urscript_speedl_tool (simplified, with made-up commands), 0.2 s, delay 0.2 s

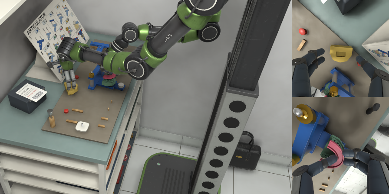R -76 1006 1227, 0 100 0, 94 0 34, 11, tips 0 -15 129, 12 13 131, -12 13 130. L -282 1004 1161, 0 100 1, -41 -1 91, 78, tips 0 48 145, 12 -47 147, -12 -47 147. Base. Camera 1947, 5 68 73, 100 -8 0

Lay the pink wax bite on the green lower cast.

right: speedl(in_tool([0.004, -0.001, 0.028, 0.05, 0.14, 0.07]), a=5)
right: rq_move(255)
right: set_thumb([0.000, 0.000, 0.000])
right: set_index([0.000, 0.000, 0.000])
right: set_middle([0.000, 0.000, 0.000])
left: speedl(in_tool([0.000, 0.000, 0.000, 0.00, 0.00, 0.00]), a=5)
left: rq_move(95)
left: set_thumb([0.000, 0.000, 0.000])
left: set_index([0.000, 0.000, 0.000])
left: set_middle([0.000, 0.000, 0.000])
set_base([0.000, 0.000, 0.00])
